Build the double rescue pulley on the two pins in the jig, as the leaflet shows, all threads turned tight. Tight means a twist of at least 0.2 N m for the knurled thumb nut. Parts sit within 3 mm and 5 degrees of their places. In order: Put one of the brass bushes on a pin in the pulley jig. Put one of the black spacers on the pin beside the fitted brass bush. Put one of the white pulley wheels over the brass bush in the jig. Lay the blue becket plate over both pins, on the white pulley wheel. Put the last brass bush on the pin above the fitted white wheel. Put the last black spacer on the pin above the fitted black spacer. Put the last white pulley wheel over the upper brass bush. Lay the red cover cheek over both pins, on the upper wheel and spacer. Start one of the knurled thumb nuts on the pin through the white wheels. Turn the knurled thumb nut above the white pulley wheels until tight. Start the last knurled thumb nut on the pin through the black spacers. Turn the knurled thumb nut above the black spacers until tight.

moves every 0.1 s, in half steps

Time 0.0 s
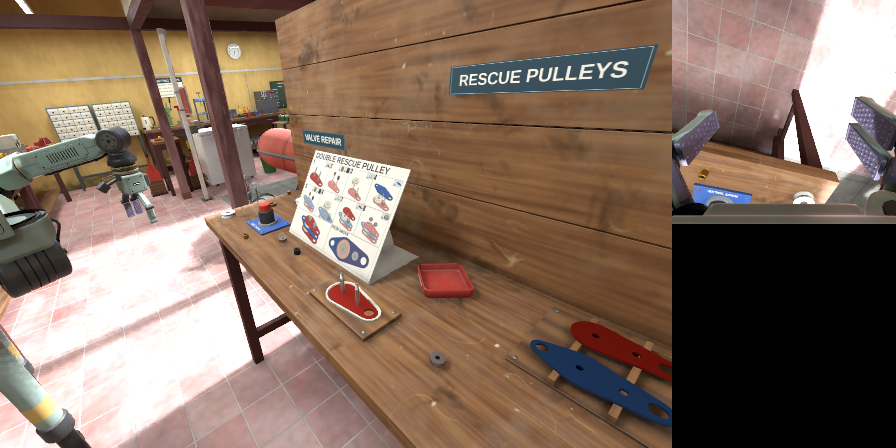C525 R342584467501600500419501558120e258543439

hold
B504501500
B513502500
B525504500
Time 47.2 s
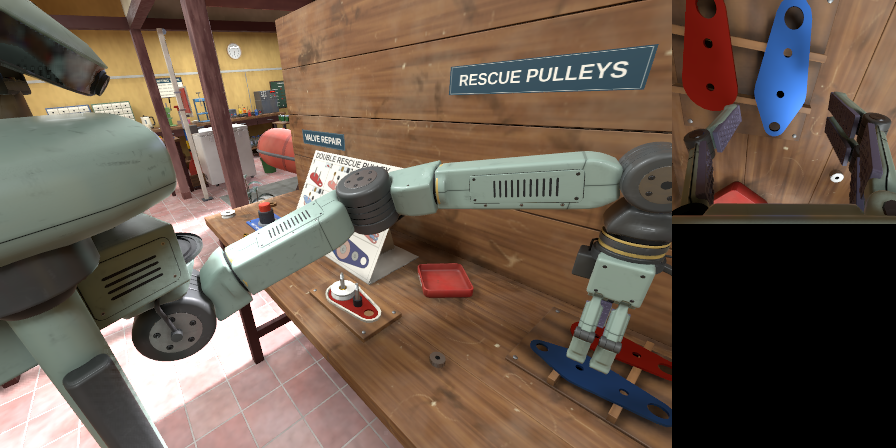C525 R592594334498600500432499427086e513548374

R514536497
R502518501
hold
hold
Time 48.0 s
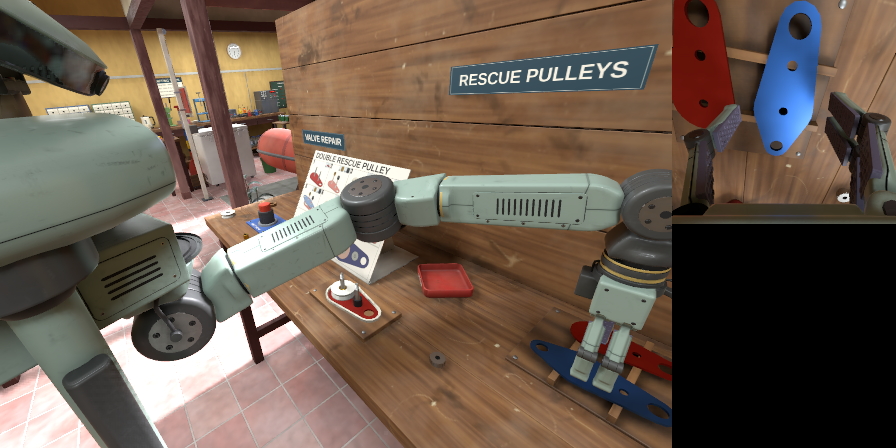C525 R594600334500600500432500427086e514551375

R499540502500500500495
R500532500
R500524500
R500512500
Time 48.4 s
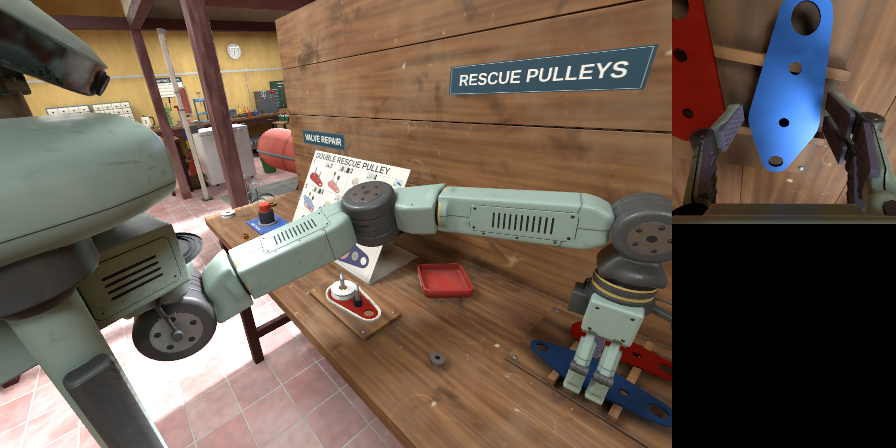C525 R593608334500600500432500427081e514554377

hold
R500500500
R500500500500500500481
hold
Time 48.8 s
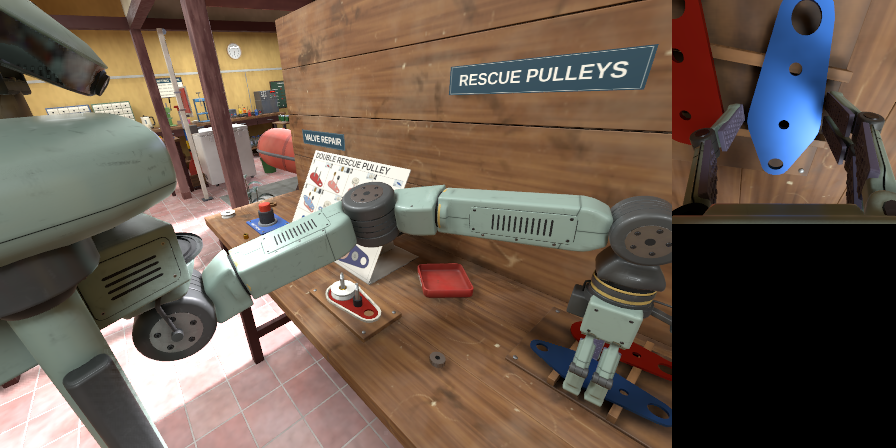C525 R593609334500600500432500427078e514555377

hold
hold
hold
hold
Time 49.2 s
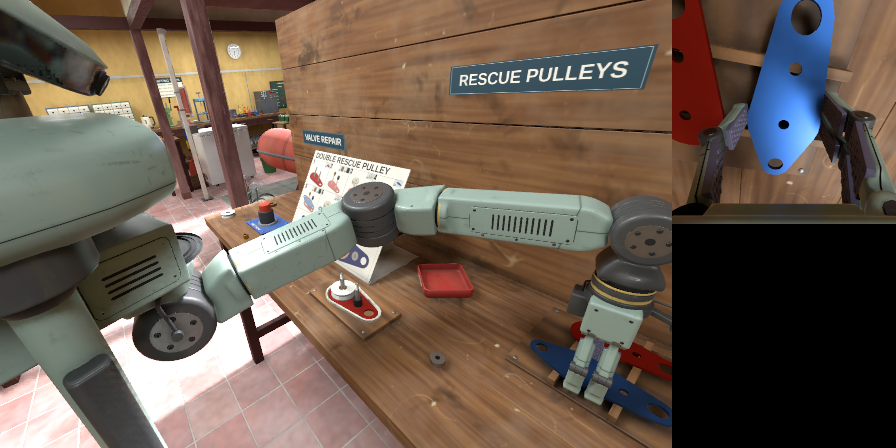C525 R593609334500600500432500427071e514555377

hold
hold
R500472500
R498444500
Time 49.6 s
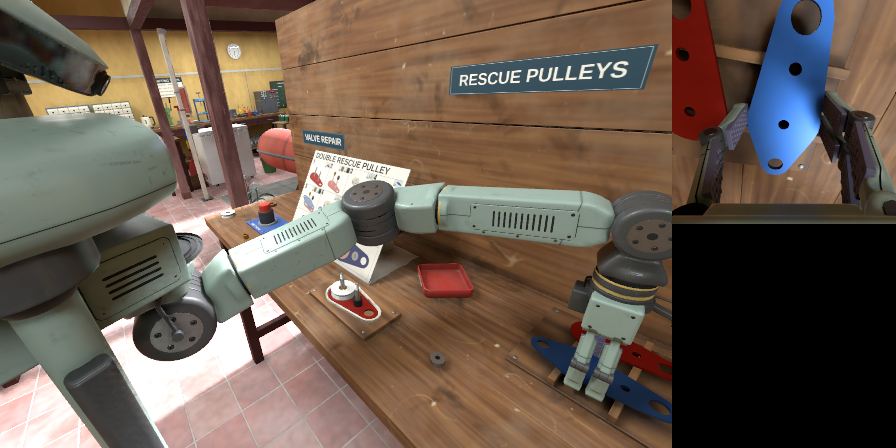C525 R593605334500600500432500427071e514554377

R484422508
R466422519
R441442536
R419472547
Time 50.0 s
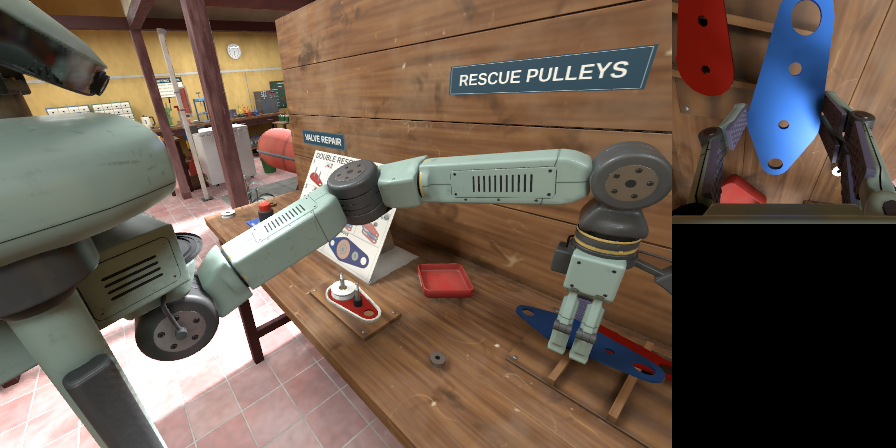C525 R584592339500600500432500427071e509546382

R407490555
R405498557
R408500554
R407502555
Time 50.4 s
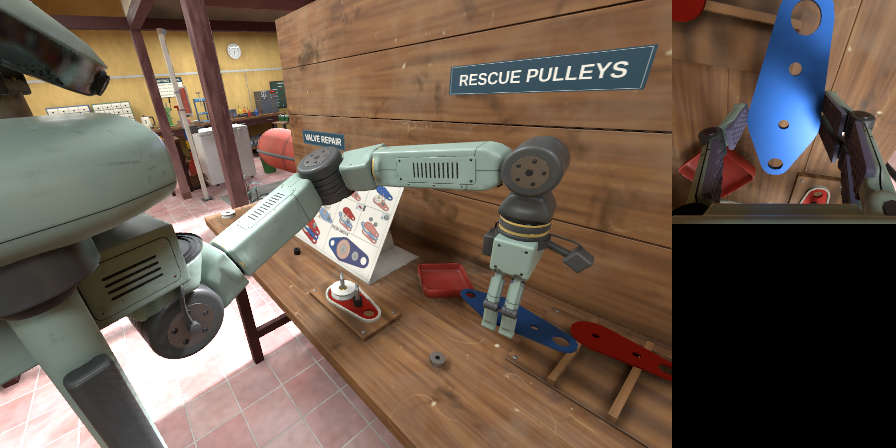C525 R564591351501600500432501427071e493542401

R405500555
R406500553
R407502555
R405502557
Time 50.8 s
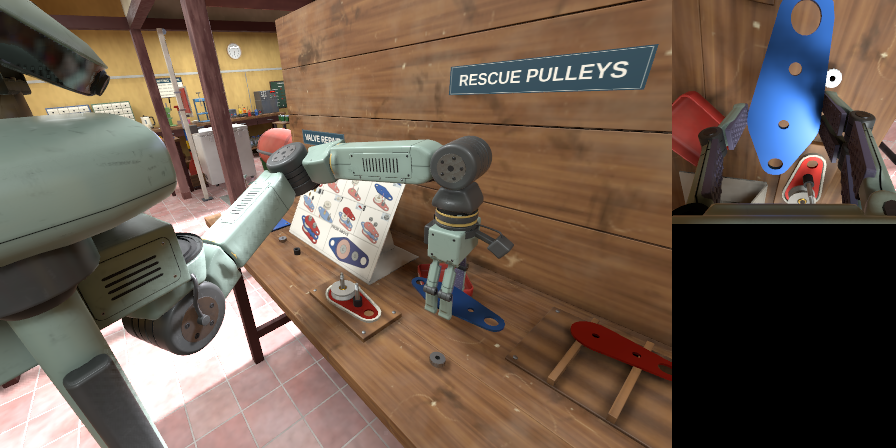C525 R544591363501600500432501427071e475541415

R407500557
R407500557
R405500557
R408502558e399522532
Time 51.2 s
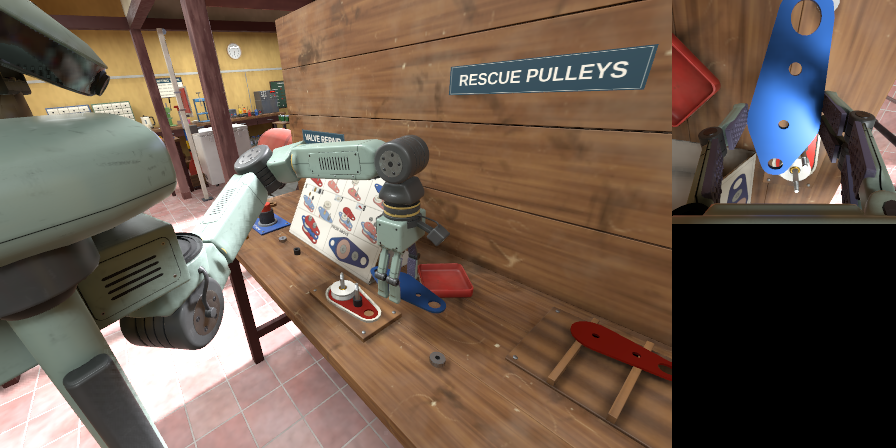C525 R525591375501600500432500427071e454542425

R408502560e395528526
R412502559
R416502558
R419506556
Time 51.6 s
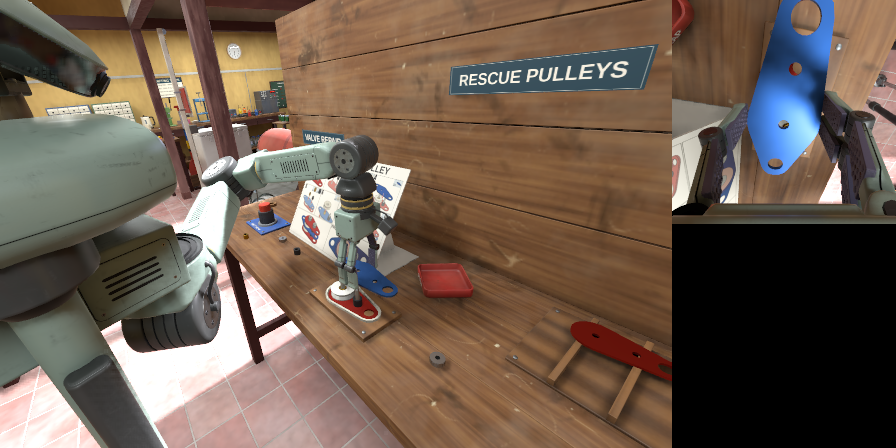C525 R506591388501600500432500427071e431548429

R440512542500502502500e420506495
R464518528e442490490
R483512513e469486491
hold
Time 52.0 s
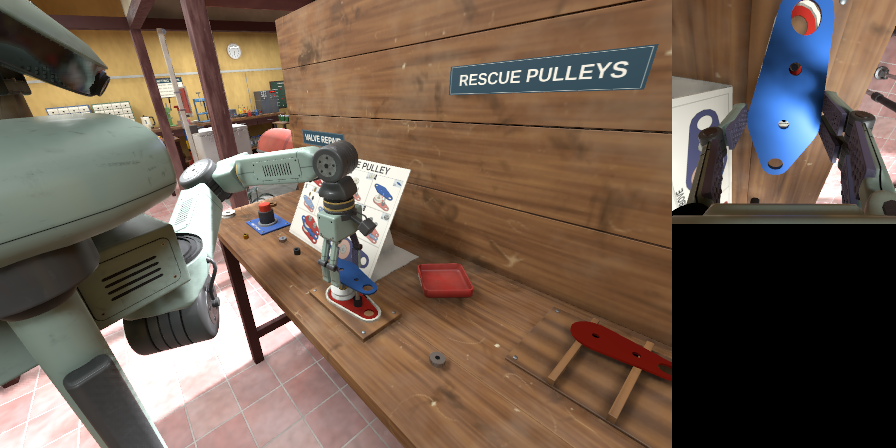C525 R499594393500600500431500427071e418549428

hold
hold
R500504500500498500500
R500508500
R500512500
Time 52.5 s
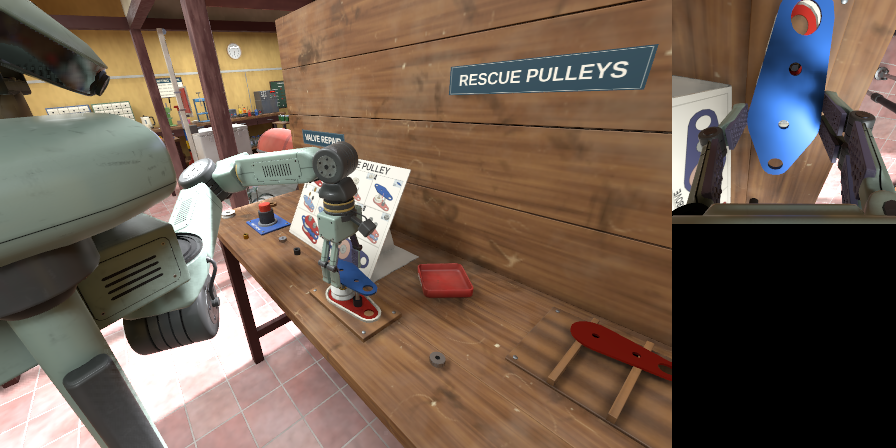C525 R499595393500600500432500427071e417548428

R500514500
R500520498
R500526498
R500530500
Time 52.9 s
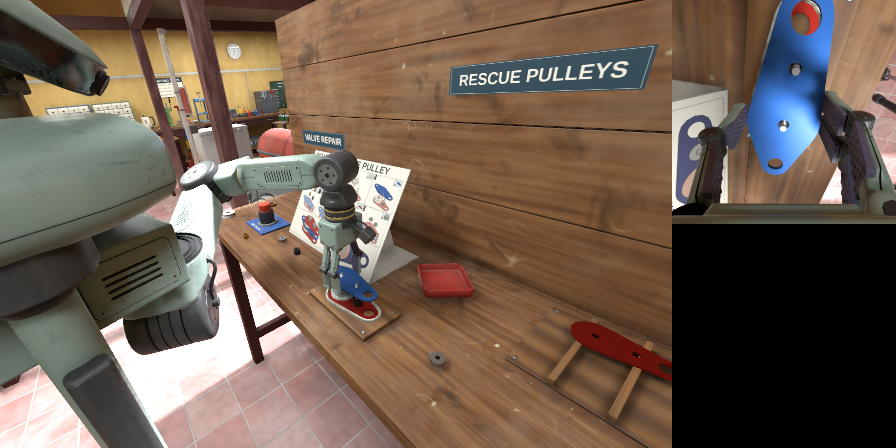C525 R499599393500600500432500427071e417550428

R500530502
R500524500
R500516500
R500510500
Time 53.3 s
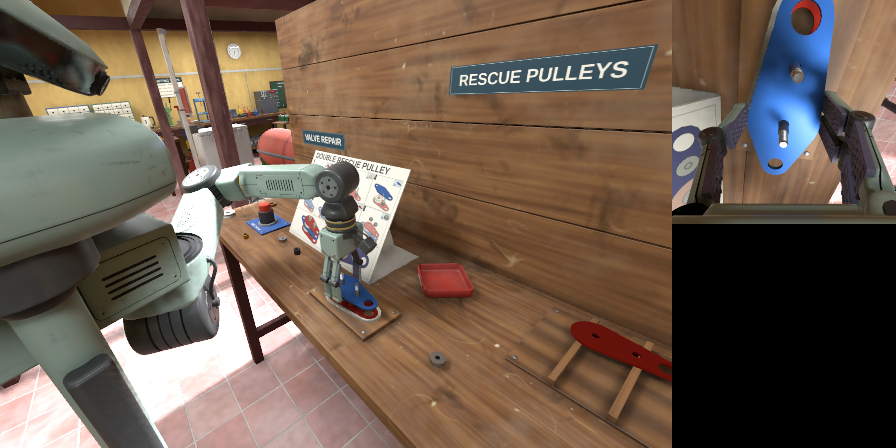C525 R499604393500600500432500427071e417553429

R500508500
hold
hold
hold
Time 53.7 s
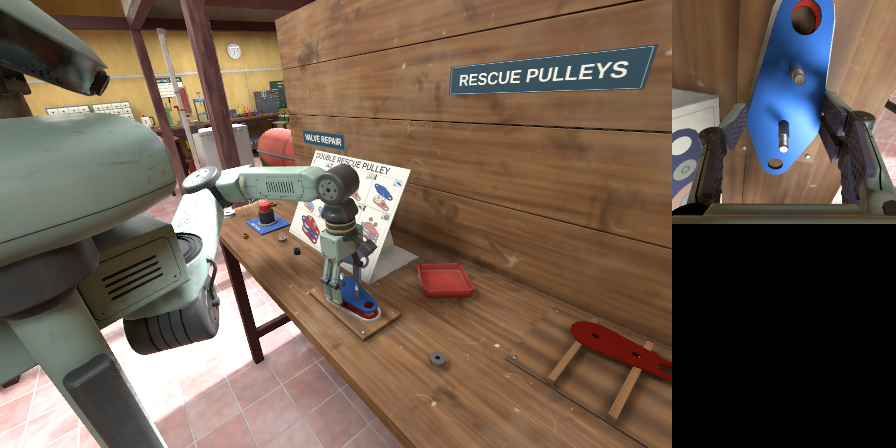C525 R499606393500600500432500427071e417553429

R500500500500500500512
hold
hold
hold
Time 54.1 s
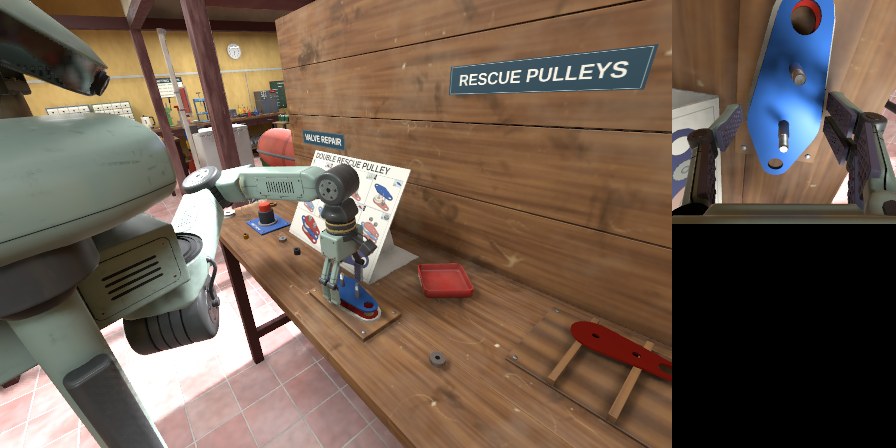C525 R499606393500600500432500427083e417553429

hold
hold
R500490500
R500472500
R500454500
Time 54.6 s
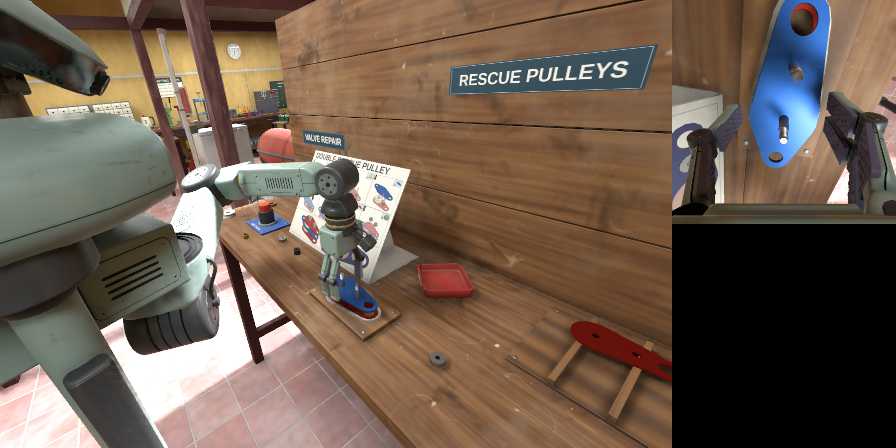C525 R499602393500600500432500427083e417552429

R500440500
R500438500
R500446500
R500464500
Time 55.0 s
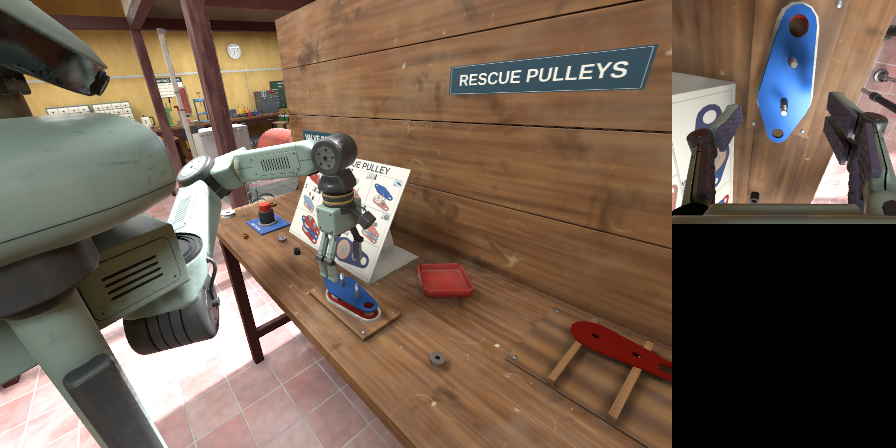C525 R499589393500600500432500427083e418546427

R500486500
hold
R500500500
hold
B501502500
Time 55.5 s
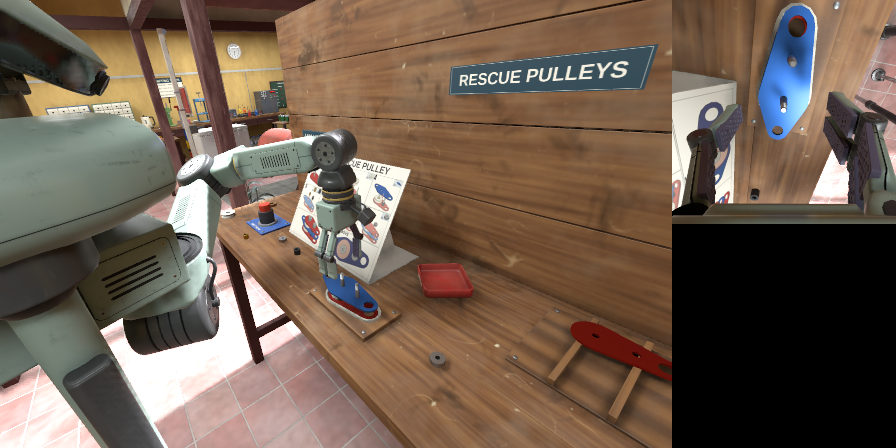C525 R499588393500600500432500427083e418546427

B502507500
B504513500
B507520500
B509527500
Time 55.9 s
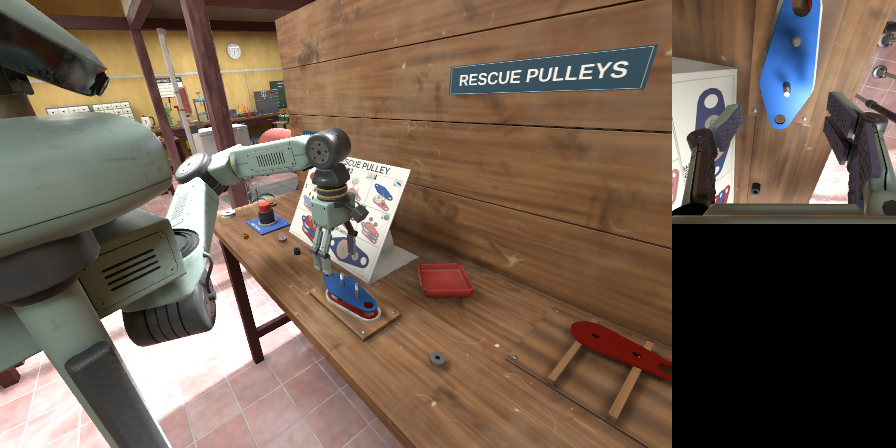C525 R495588398500600500432500427083e415545431

B511532500
B512536500
B513539499
B514541499
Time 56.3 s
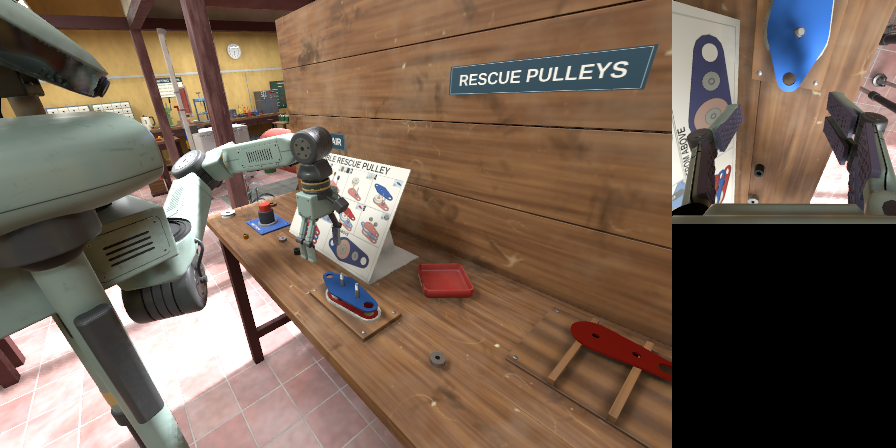C525 R486589412500600500432500427083e406546444

B514541500
B513539500
B512536500
B511533499
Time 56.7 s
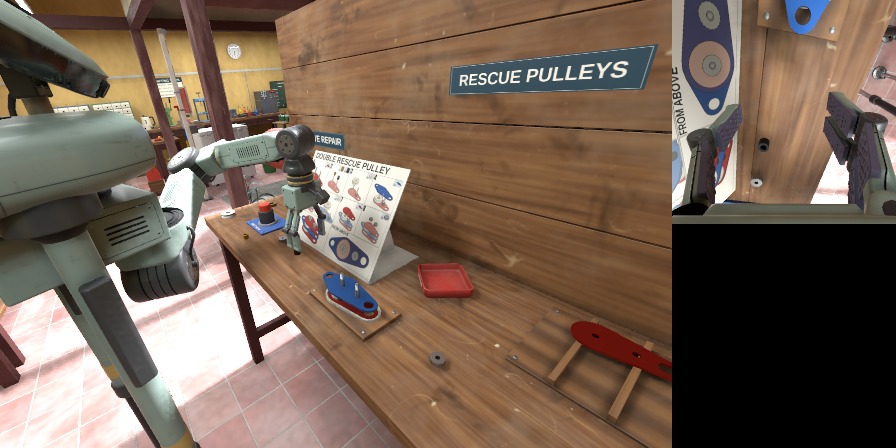C525 R475588426500600500432500427083e395546459

B510529500
B508524500
B505516500
B503509500
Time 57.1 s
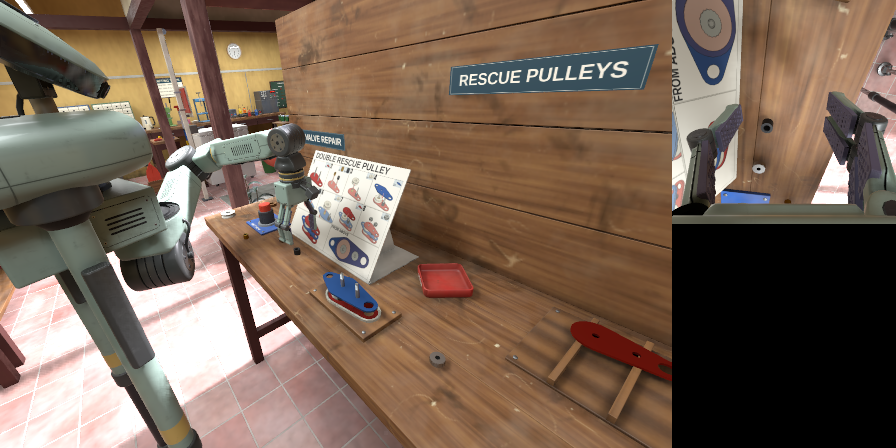C525 R470589434500600500432500427083e389546468

hold
hold
hold
hold
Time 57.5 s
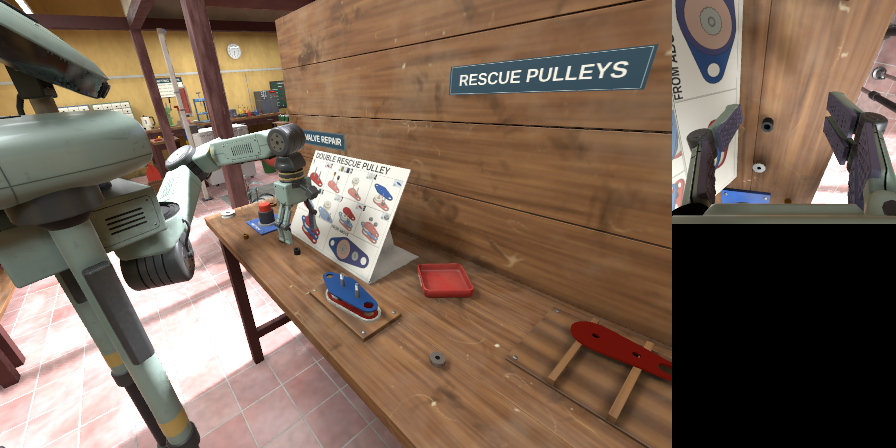C525 R470588434500600500432500427083e388546468

hold
R478500518500500500460
R456500538500500500460
R434498558500500500460e412510479
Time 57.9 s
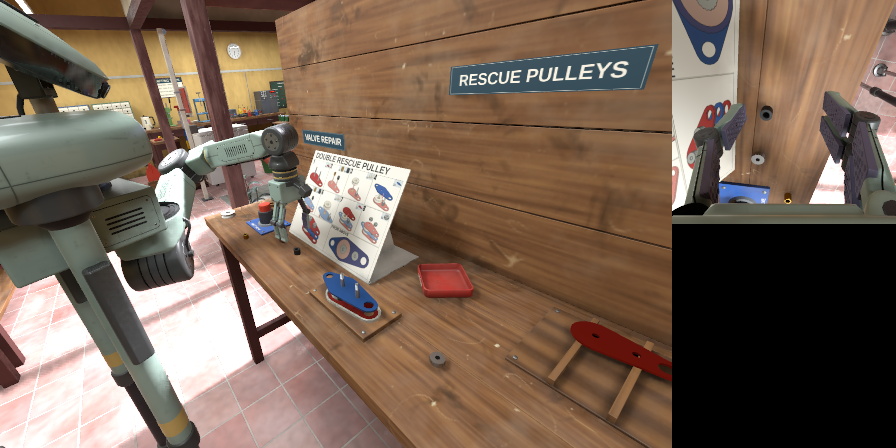C525 R464588439500600500432500427072e383548468

R422498567500500500462e396502464
R417498571e393496453
R415500573e402496448
R414500575e411490442
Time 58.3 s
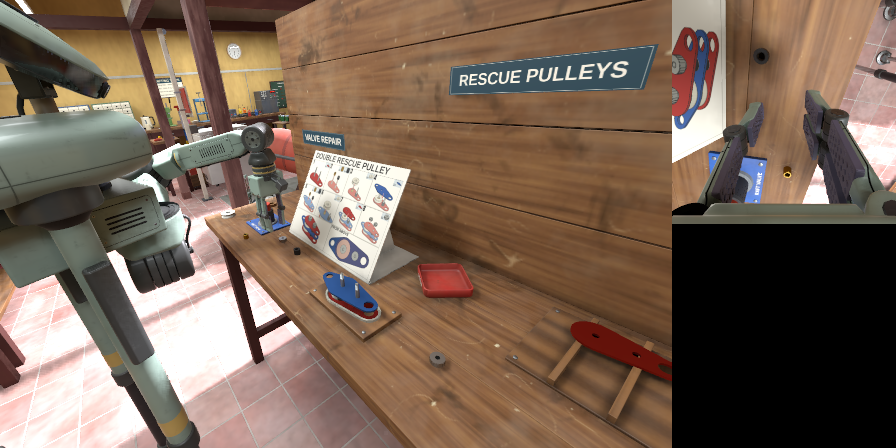C525 R446588455501600500432500427038e360548459

R415498573e424492443
R417498571e436502450
R417500571e443492446
R415502573e450498451
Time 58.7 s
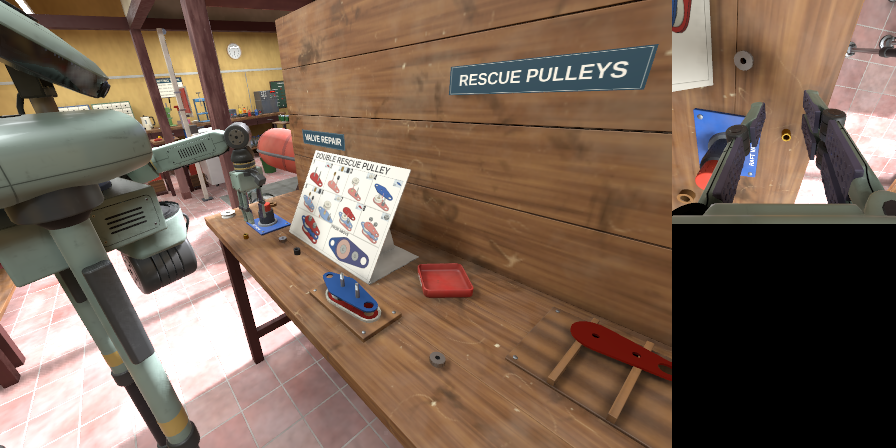C525 R428588471501600500432500427038e344547447

R421508570e463514466
R429530563e467510467
R441552552500498502500e474502470
R465556532e483508484
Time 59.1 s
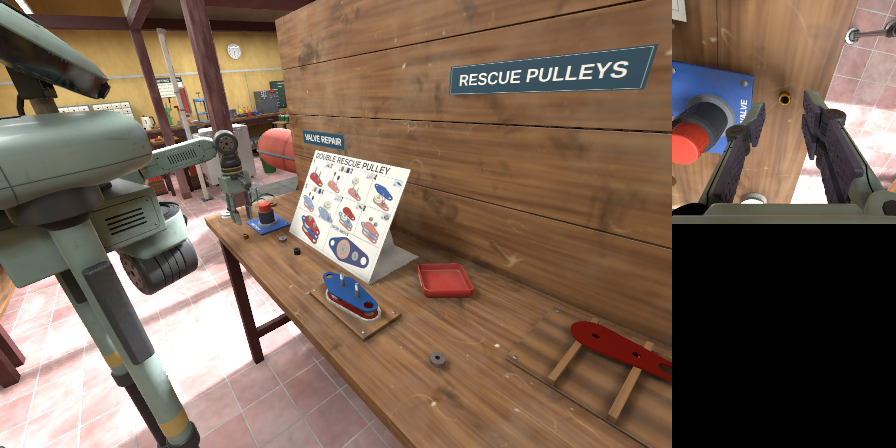C525 R413596483500600499432500426038e337549439

R487548514
R499528502
hold
R502500500
